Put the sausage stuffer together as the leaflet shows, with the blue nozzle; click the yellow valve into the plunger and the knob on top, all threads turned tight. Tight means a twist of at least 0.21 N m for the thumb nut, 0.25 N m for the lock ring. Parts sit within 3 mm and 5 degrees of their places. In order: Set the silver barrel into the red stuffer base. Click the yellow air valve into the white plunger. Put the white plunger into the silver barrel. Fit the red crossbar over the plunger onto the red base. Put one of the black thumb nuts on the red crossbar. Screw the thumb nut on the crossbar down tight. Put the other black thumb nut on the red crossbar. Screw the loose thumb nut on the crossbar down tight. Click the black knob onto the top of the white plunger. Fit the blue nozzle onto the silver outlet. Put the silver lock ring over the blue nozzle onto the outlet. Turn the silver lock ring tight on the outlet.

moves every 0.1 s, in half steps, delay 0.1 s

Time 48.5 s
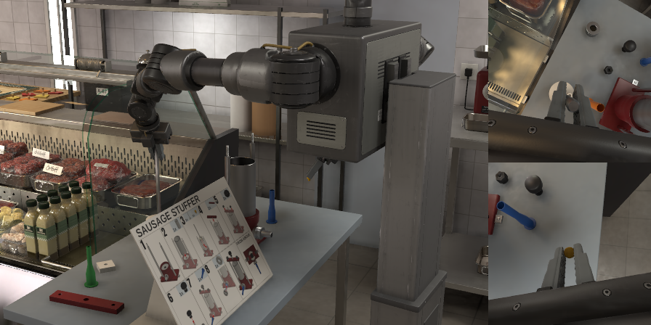C517 R555677794446584508516500599014e634571788 L436646744511587549597500478011e456564655

hold
L499498498
hold
hold
hold
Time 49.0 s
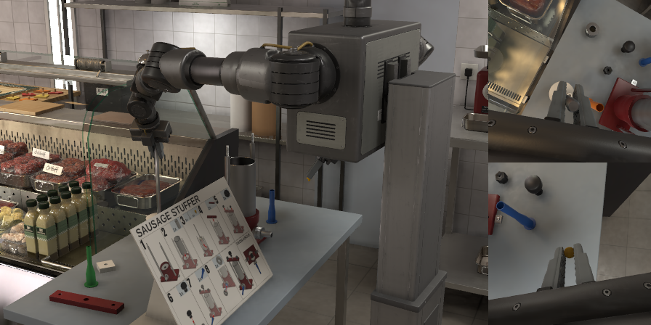C517 R555677794446584508516500599014e634571788 L436645744511587549597500478011e455563655

L501498502500494500500
L504498505500488500500
L511500507500476500500
L515500509502464499500
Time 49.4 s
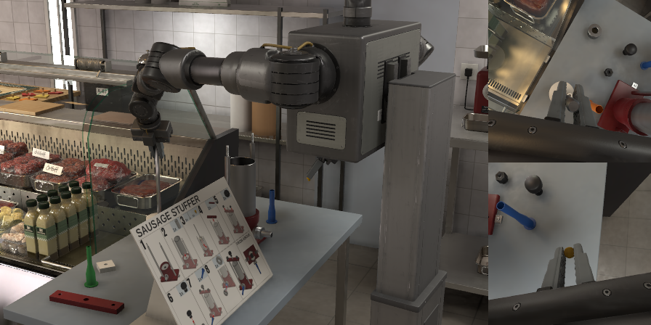C517 R555677794446584508516500599014e634571788 L436645745508587549599500483011e455563655

L522502511502450499500
L526504513500438497500
L530504515499432498500
L528504516499432498500
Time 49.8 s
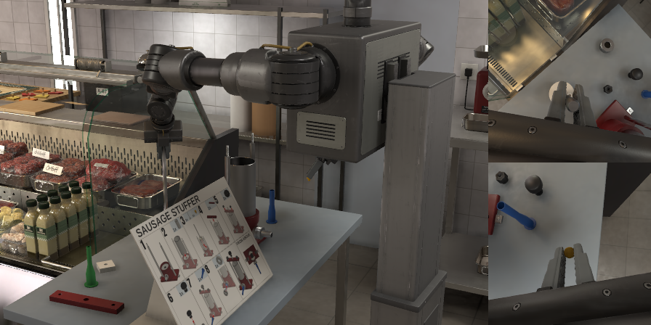C517 R555677794446584508516500599014e634571788 L440646747493586550599500513011e455564655

L528510516500434500500
L527516511500440500500
L522520508500450500500
L515522503500464500500
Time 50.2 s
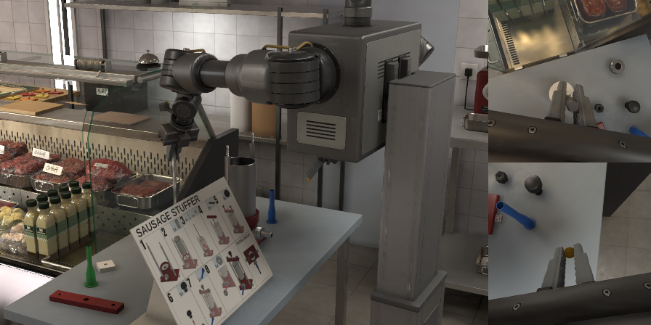C517 R555677794446584508516500599014e634571788 L445648750473587542584500555011e463567663

L508520501502478499500
L504516499500488500500
L500508500
hold
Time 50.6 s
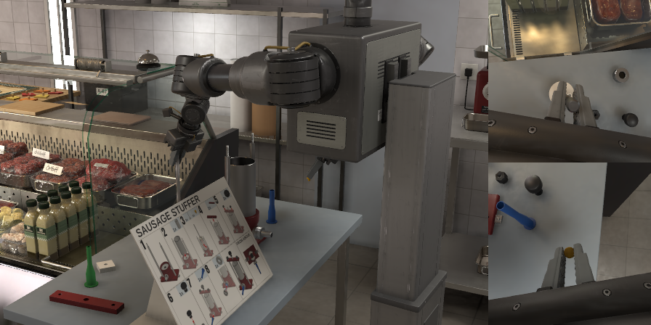C517 R555677794446584508516500599014e634571788 L447653751465587536572500570011e470571668

hold
hold
L500500497
L500504497
L500508497
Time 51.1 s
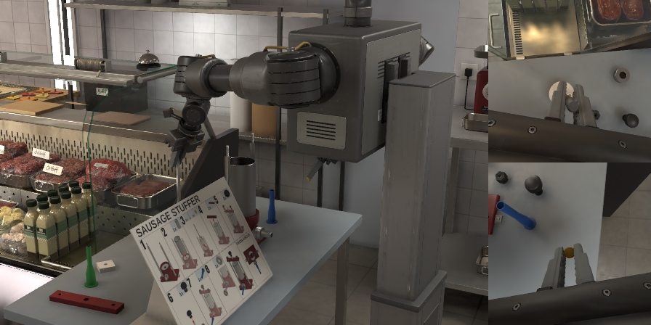C517 R555677794446584508516500599014e634571788 L447653751465587536572500570011e471572668

L502508499
L502508499
L502508499
L499506498
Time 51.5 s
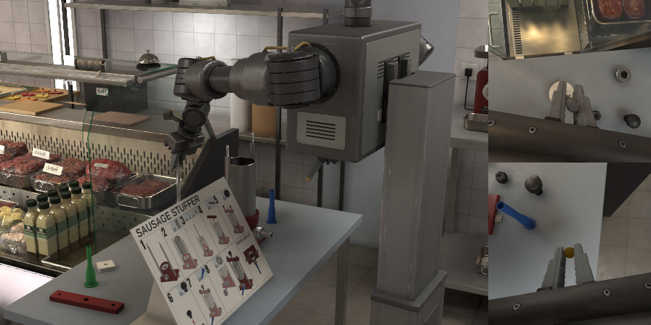C517 R555677794446584508516500599014e634571788 L447655751465587536572500570011e471573668

L499504498
L499504498
L500498500
L499498498
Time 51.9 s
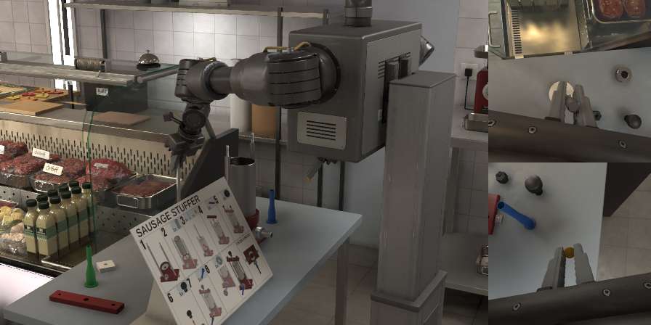C517 R555677794446584508516500599014e634571788 L447656751465587536572500570011e472574668

hold
hold
L502498499500500500500
hold
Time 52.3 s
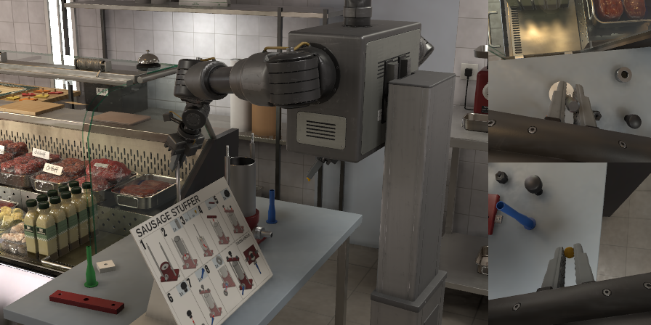C517 R555677794446584508516500599014e634571788 L447656751465587536572500570011e471574668

L500498500500500500518
L499500498
hold
hold
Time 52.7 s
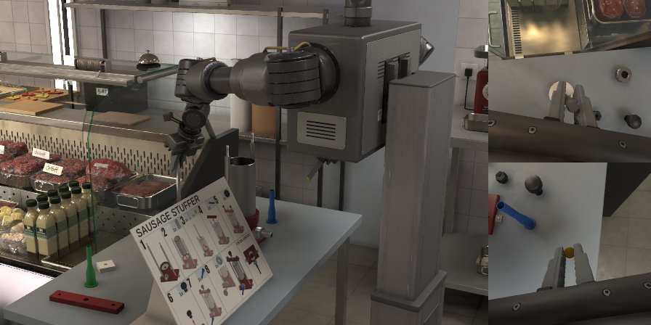C517 R555677794446584508516500599014e634571788 L447656751465587536572500570019e471574668

hold
R494500499 L503496497
R485498497500498500500 L508490491
R468498495500496500500 L519476482
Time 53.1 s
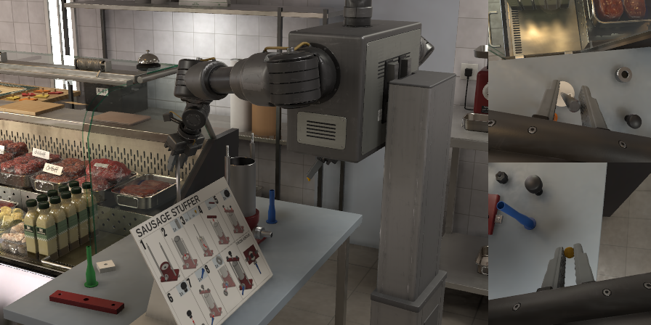C517 R555677794446584508516500599014e633571788 L447656751465587536572500570029e471573668

R448498493502494499500 L530464470500500500530
R423500490502492499500 L546450455500502500500
R402500487500490500500 L560440441499506498500
R386498487500488500500 L574436430499508498500
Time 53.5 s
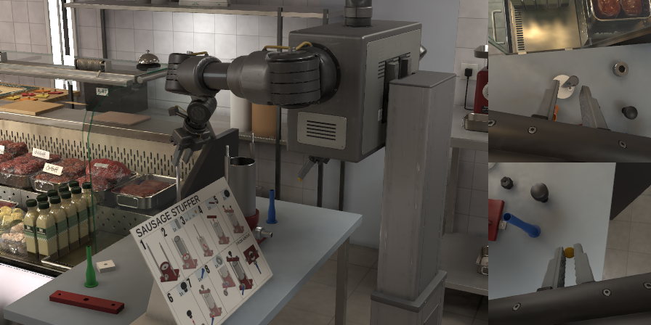C517 R547677793446584507513500599014e627573790 L452651747465586536572500570030e465568664

R378498486500488500500 L583436425497510497500
R374498484500488500500e390522514 L588436424497510497500e481432482
R377502481500488500500e387516509 L588438424496512498500e503396497
R379502477501488502500 L590440420494512499500e522374505
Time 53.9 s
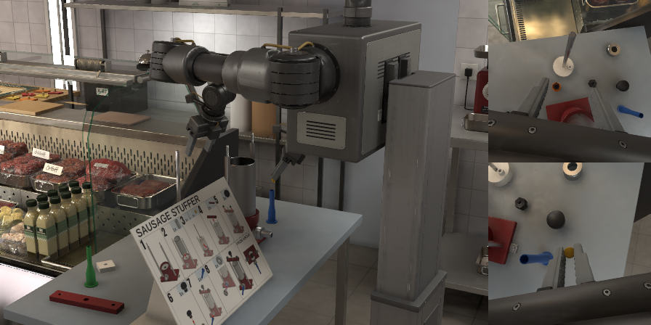C517 R522677790446584502504500600014e608578794 L468637732469587538576499565059e457558658

R384506468500488500500 L591442419496510498500e533378506
R388510454500488500500 L593440417496510498500e537390504
R393516445502486499500 L590442420496512498500e547394503
R397522434503486500500 L588442421496512498500e557394503
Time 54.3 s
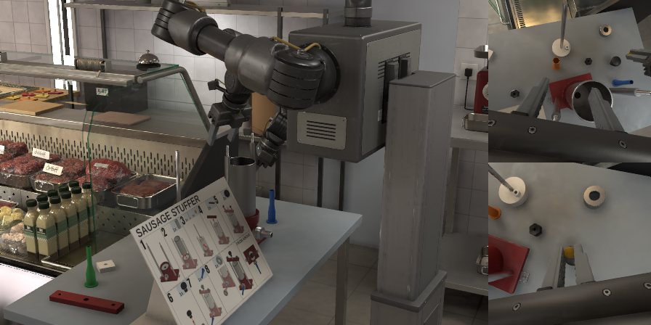C517 R499679784446584497495500600014e586582793 L486625716472587539581500559059e462535658

R400524427500488500500 L585442421496512498500e560406501
R404526423500488500500 L567448420494510499500
R404526423500488500500 L542456422494510499500
R410530426500488500500 L502466423496512498500
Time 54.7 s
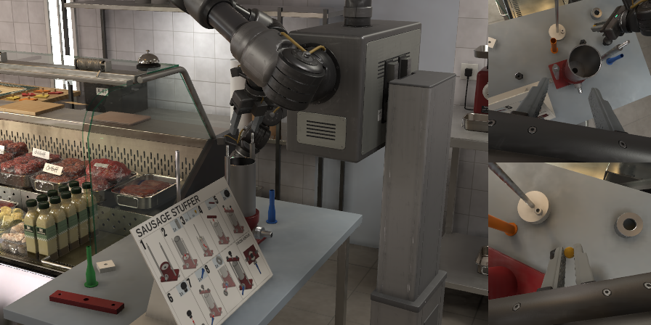C517 R481683772446584493487500599014e565587787 L500615703475588540585500553059e473517658

R416534434500490500500 L465478425496512498500
R430534446501490502500 L435488429496510495500
R450530461 L420498436496510498500e414496397
R470526475500496500500 L414502441496510498500e458444382
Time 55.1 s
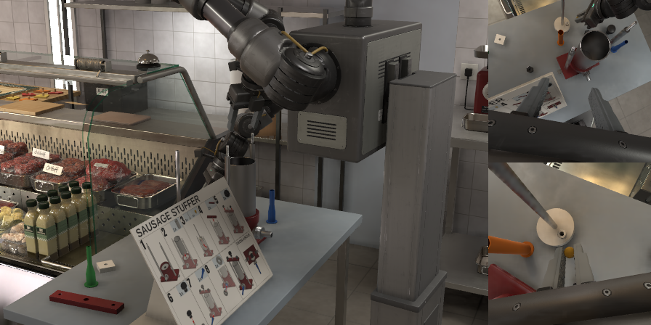C517 R462690757447584488478500598014e548594776 L497608687479589540589501545059e464512646

R484520487500498500500 L407500439497510500500e486418368
R495514494 L401494438499510498500e454464344
R500508497 L396496432499510498500e420528328
L388500428499512498500e421558322
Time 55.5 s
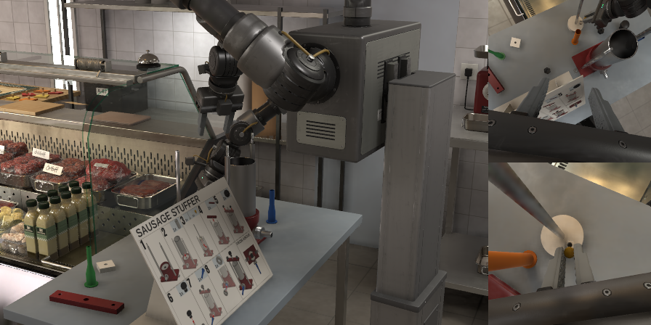C517 R458694753447584487477500597014e544598770 L479608675482590539592501539059e455503620

L381504426497512500500e442560323
L387502427496512498500e466558334
R503500500 L393500432497512500500e481566346
L393496432497512500500e491572358
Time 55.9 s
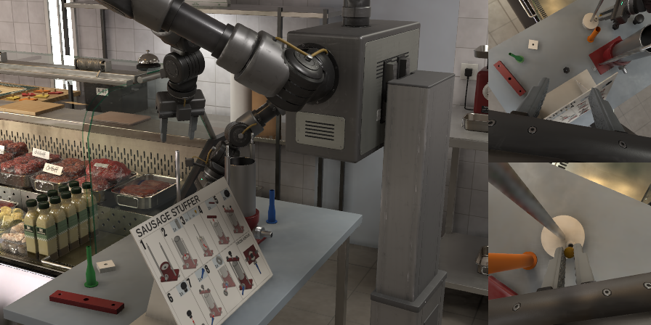C517 R457695753447584488477500597014e543598770 L456609660487591539595500532059e443514586

L395500431497512500500
L388502428497512500500
L387502430497512500500e510552423
L391500432497510500500e509544444
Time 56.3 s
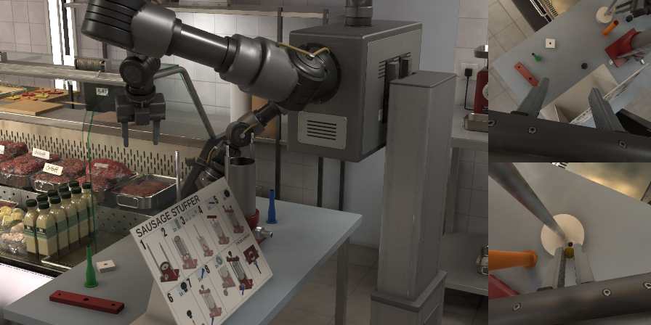C517 R458695753447584488477500597014e544598770 L435609647491592539597500524059e443527561

L395500433497510500500e509528460
L401498438497510503500
L416498447497508503500e500520487
L432500457498508501500
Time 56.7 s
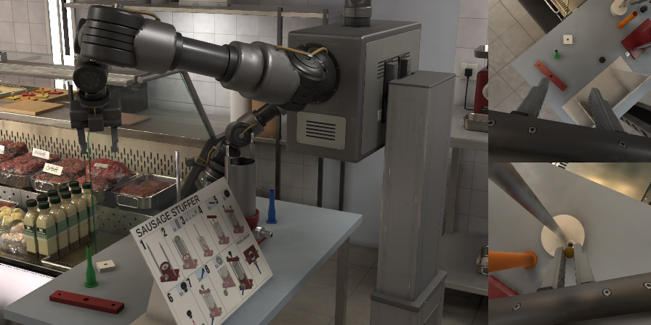C517 R457695753447584488477500597014e544598770 L416609634494592538598499518059e444533552

L453502471
L471500483
L489500493498500501500
hold
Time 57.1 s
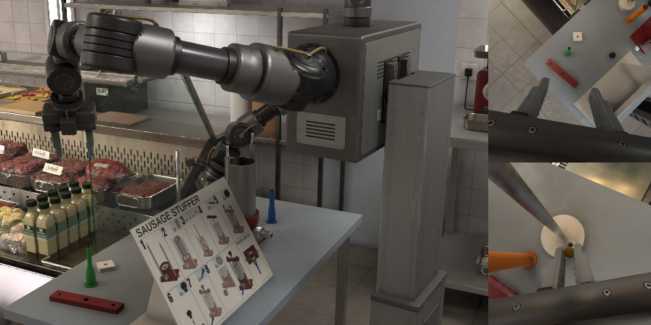C517 R457695753447584488477500597014e544598770 L404609626496592538599499513059e444536551

hold
L500500500
hold
R496502498
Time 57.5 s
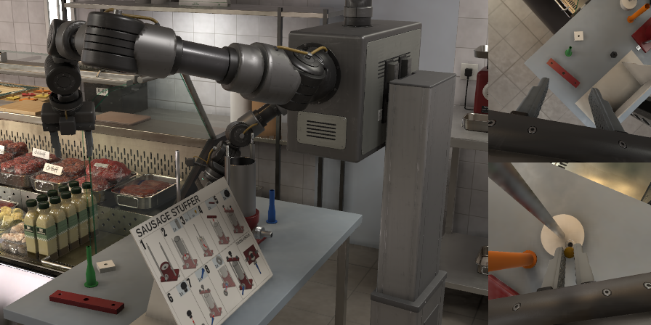C517 R457695753447584488477500597014e544598770 L403609626495593537599500513059e444536551

R490504498
R483506495
R481508495
R486510496
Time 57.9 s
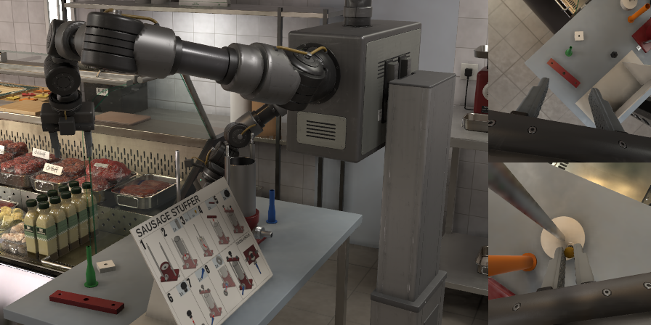C517 R456695753447584487477500597014e542599768 L403609626495593537599500513059e444536551

R493510498
R500512500
R501512502
R503514500 L501498502
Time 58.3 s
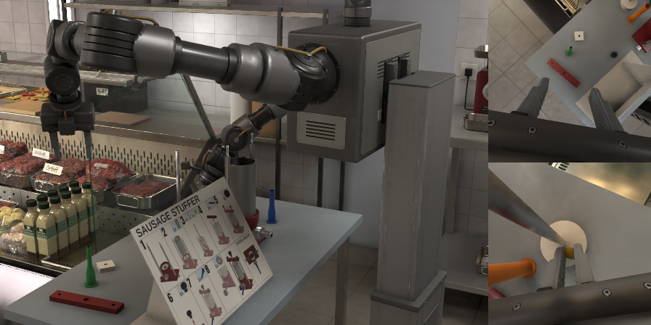C517 R454697752447584487477500597014e540600766 L403609626495593537599500513059e444536551

R503516500
R503520500
R503524500
R503524500499500496500
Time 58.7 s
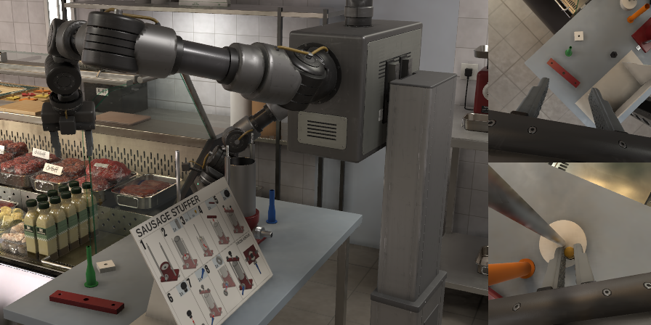C517 R454698752446583488477499597014e540602765 L404608626495593537599500513059e444536551

R503528500
hold
R503522500
hold
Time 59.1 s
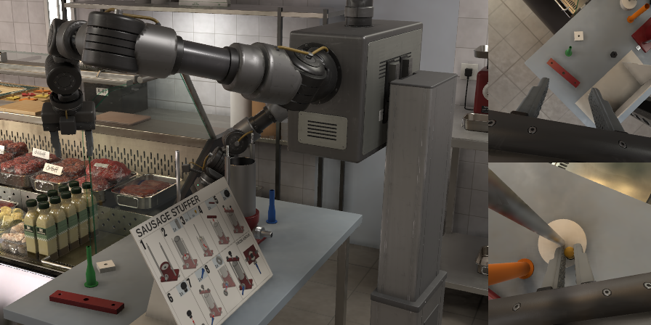C517 R454699752446583487477500597014e540602764 L404608626495593537599500513059e444536551

hold
R503516500
R503510500
R503502500
R503496500
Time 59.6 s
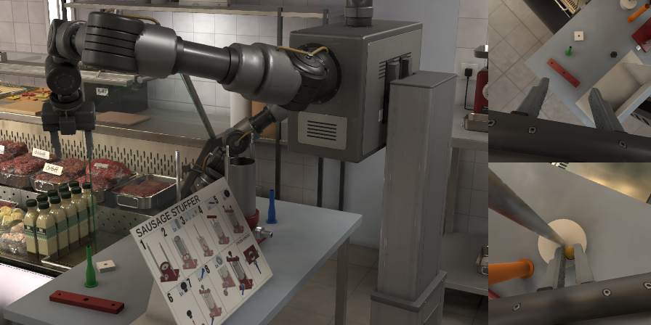C517 R454699752446583487477500597014e540602764 L404609626495593537599500513059e444536551

hold
hold
hold
hold
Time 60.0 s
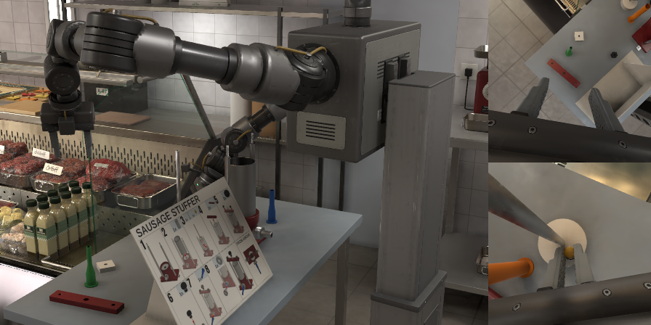C517 R454699752448584487477500597014e540601765 L403609626495593537599500513059e444536551

hold
hold
R500500500501500502510
R500500500501500502509
hold
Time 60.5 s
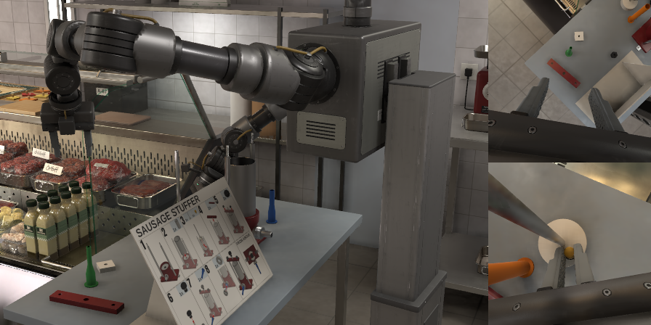C517 R454699752448584487477500597014e540601765 L403609626495593537599500513059e444536551

hold
hold
hold
hold
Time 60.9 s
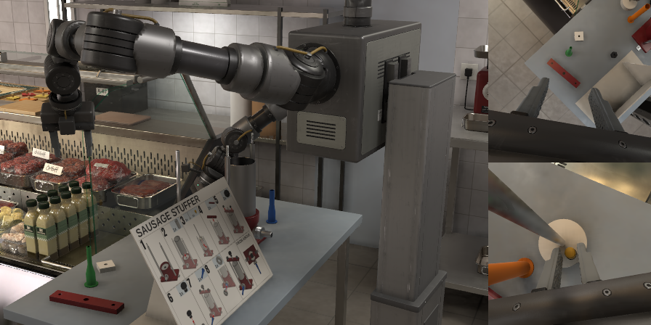C517 R454699752447584488477500597023e540601765 L403609626495593537599500513059e444536551

R504492502
R507480502500500497500
R508458507
R506438508500500497500
R504414512500500497500
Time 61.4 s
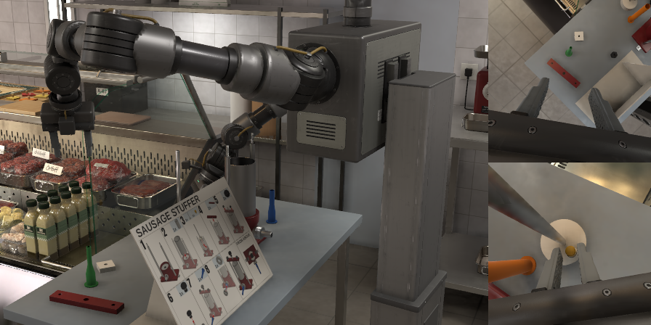C517 R455697752448585488477500597023e541598767 L403609626495593537599500513059e444536551

R501396514501500494500
R495382517501500494500
R490374516502500493500
R488374517501500492500
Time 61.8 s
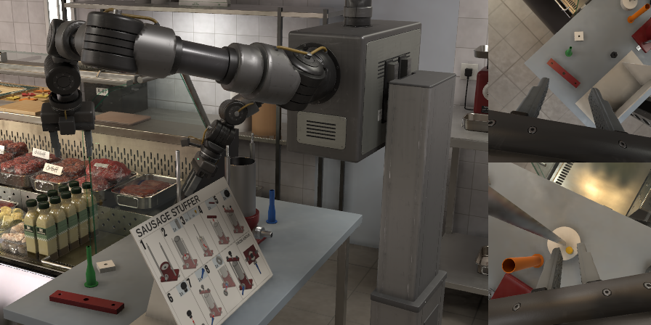C517 R455679755450586488477500597023e543585775 L403609626495593537599500513059e444536551

R484370515501500492500
R485372517501500492500e485406504
R487374516502500493527
R488372517502500493500
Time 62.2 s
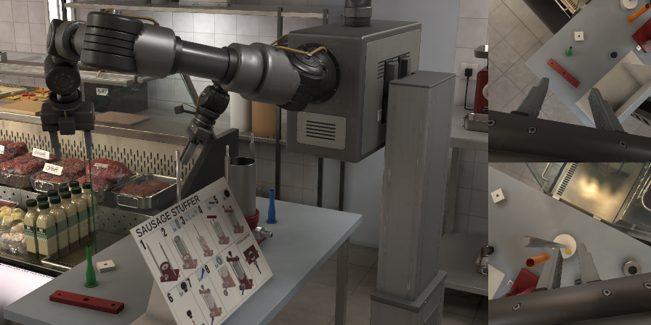C517 R453654758454588489477500597023e541568778 L403609626495593537599500513059e444536551

R487374516501500492500
R483378514501500492500
R480386511501500492500
R479410499502500493500
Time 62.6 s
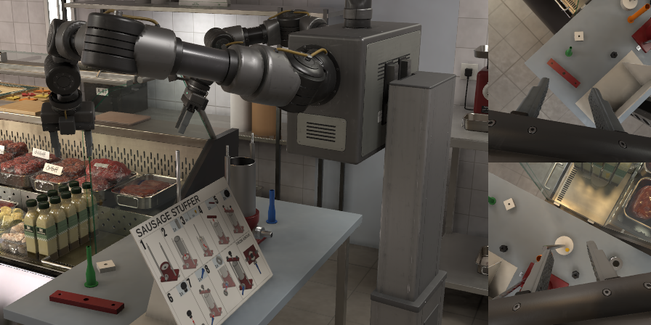C517 R450626762459591490477500597050e538551776 L403609626495593537599500513059e444536551

R479440486502500493500
R483488473502500493500
R489526465502500493500
R503566456502500493500
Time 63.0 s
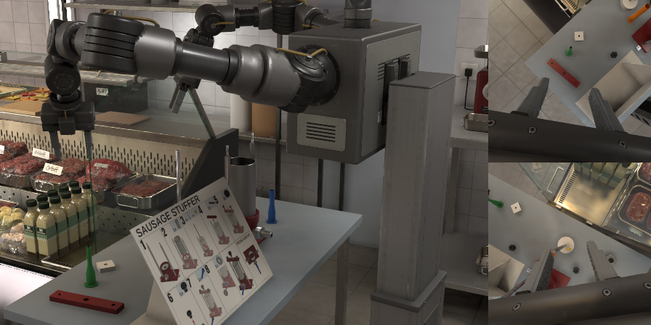C517 R446613761463592491477500597050e533542769 L403609626495593537599500513059e444536551

R513584453502500493500
R520586458501500494500
R519572466
R515548477500500497500
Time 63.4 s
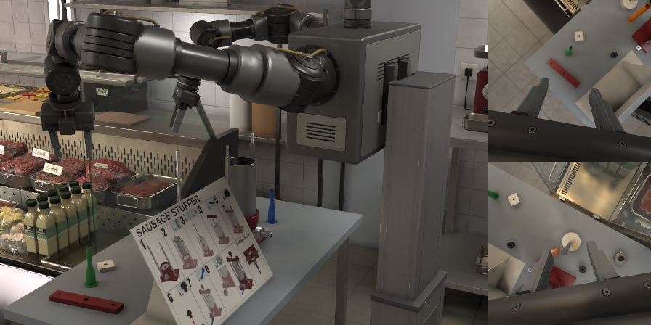C517 R447628751468594493477500597050e529550767 L403609626495593537599500513059e444536551

R510530484
R504514492
hold
R500500500
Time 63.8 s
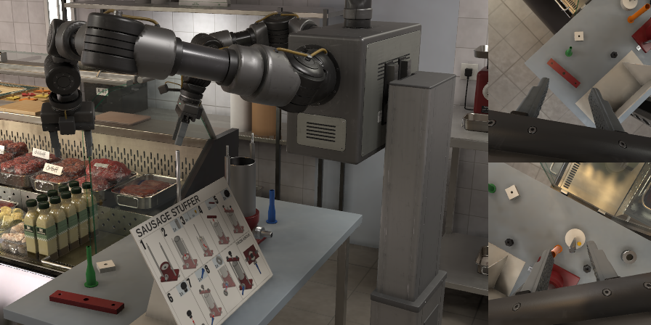C517 R449635748469595493477500597050e529554767 L403609626495593537599500513059e444536551

hold
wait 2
R500504500
R500510500
R500522500
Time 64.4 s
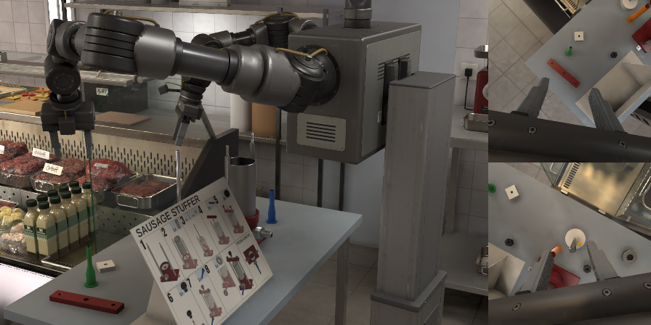C517 R449635748469595493477500597050e529554768 L403609626495593537599500513059e444536551

R498530501
R497544503
R497554503
R497558500
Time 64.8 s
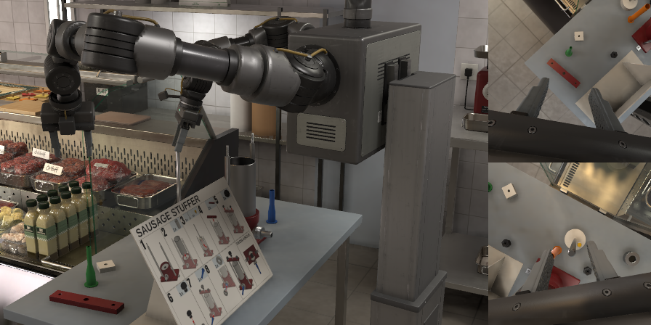C517 R449641748469595493477500597050e528558767 L403609626495593537599500513059e444536551

R497558500
R496550498
R497540500
R497526500
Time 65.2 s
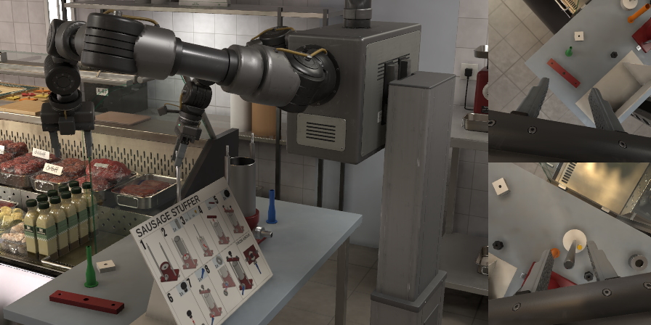C517 R448652748469595493477500597050e526565765 L403609626495593537599500513059e444536551

R498516501
hold
hold
hold
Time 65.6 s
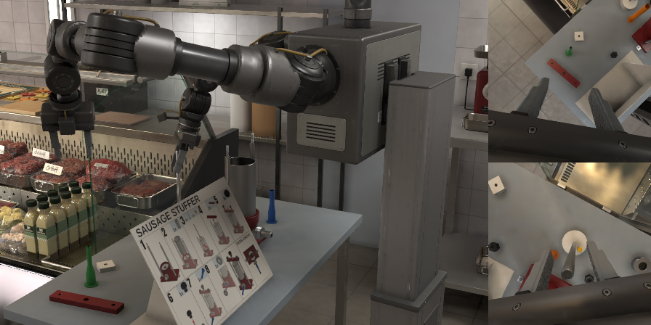C517 R448656748469595493477500597050e526568764 L403609626495593537599500513059e444536551

hold
hold
hold
R503500500
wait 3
R500500500500500500460
R500500500500500500460
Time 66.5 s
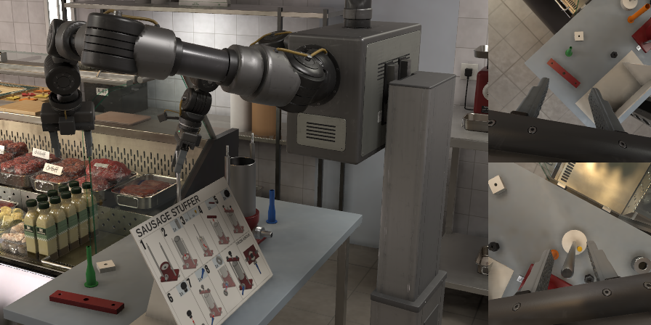C517 R448656748469595493477500597050e526568765 L403609626495593537599500513059e444536551

R500500500500500500460
R500500500500500500460
R501500502500500500471
hold
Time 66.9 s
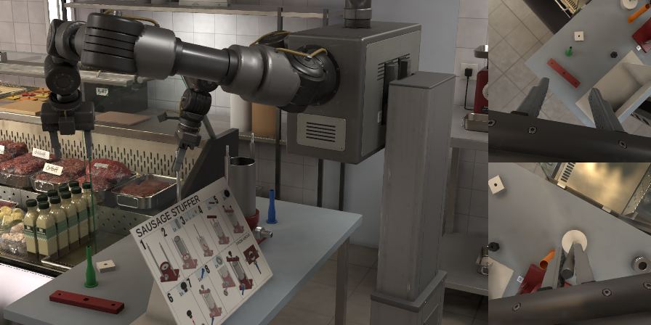C517 R448656748469595493477500597012e526568764 L403609626495593537599500513059e444536551

hold
hold
R500494500
R500484500
R500462500
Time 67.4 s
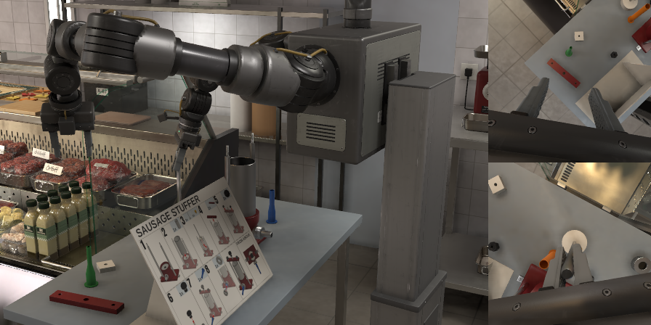C517 R448656748469595493477500597012e526568765 L403609626495593537599500513059e444536551

R502438499
R502414499e508438509
R502402499
R499400498
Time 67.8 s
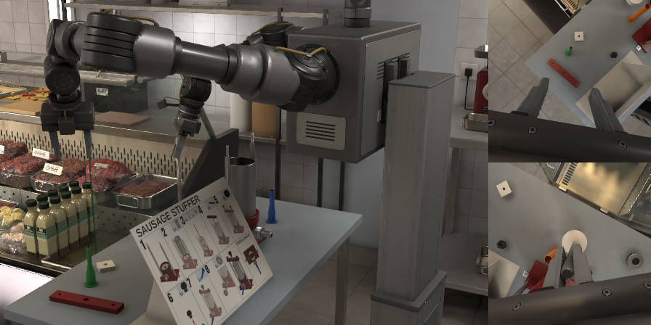C517 R448646748469595493477500597012e527561766 L403609626495593537599500513059e444536551

R502412499
R498426501
R498446501
R500470500
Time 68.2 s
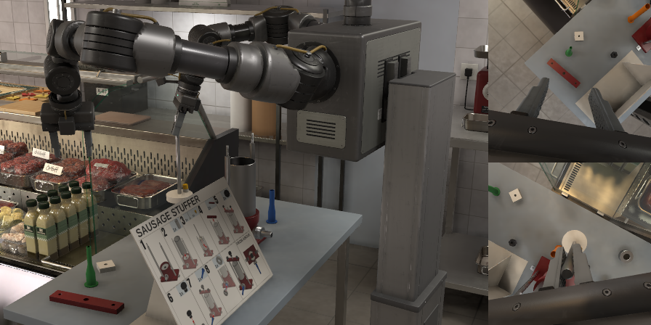C517 R448629748469595493477500597012e528549766 L403609626495593537599500513059e444535551

hold
hold
hold
R505490496
R510480490500498500500
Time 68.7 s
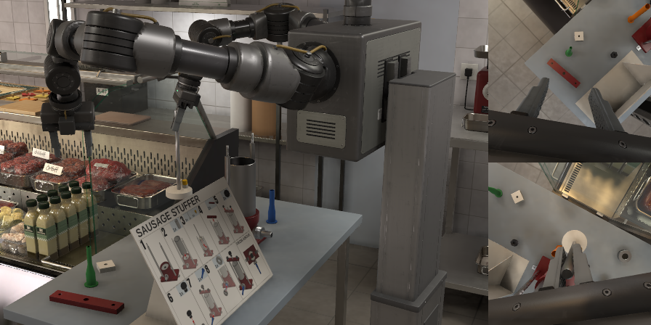C517 R448625748469595493477500597012e528547766 L403609626495593537599500513059e444535551

R515464480500494500500
R522450470500492500500
R530430458500490500500
R538414449501488502500
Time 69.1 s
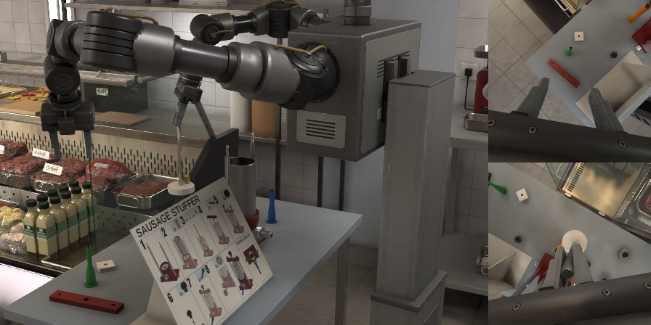C517 R450621745469595492475500597012e530543767 L403609626495593537599500513059e444535551

R543402442501486502500
R547400441500484500500
R550398441498484501500e531424493
R554404446498484501500e538418493
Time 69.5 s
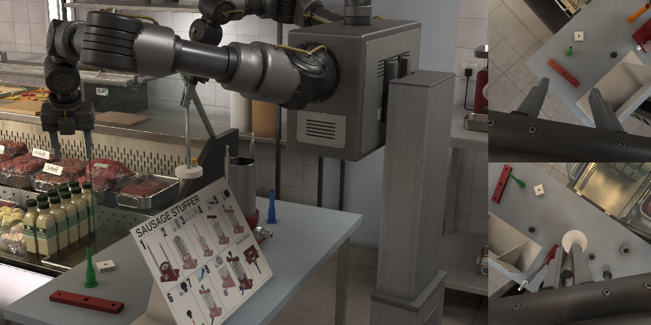C517 R458602734470595490465499594012e534532768 L403609626495593537599500513059e444535551

R564418456500486500500e544430500
R578434466500486500500e548450512
R593456479500484500500e561470531
R603472491498484501500e571482540
